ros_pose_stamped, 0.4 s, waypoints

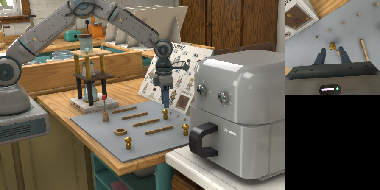R 620 -235 967, 0 0 -100, -38 -93 0, 40. Base. Camera -153 -1482 1422, 45 85 -27, 87 -48 -5
pose: {position: {x: 0.6201, y: -0.2348, z: 0.9669}, orientation: {x: -0.981, y: 0.193, z: -0.002, w: 0.000}}
gripper: {position: 0.0398}
base: {forward: 0.0000, left: 0.0000, turn_left: 0.000}

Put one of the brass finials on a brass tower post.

pose: {position: {x: 0.6180, y: -0.2339, z: 0.9291}, orientation: {x: -0.981, y: 0.193, z: -0.003, w: 0.000}}
base: {forward: 0.0000, left: 0.0001, turn_left: 0.000}
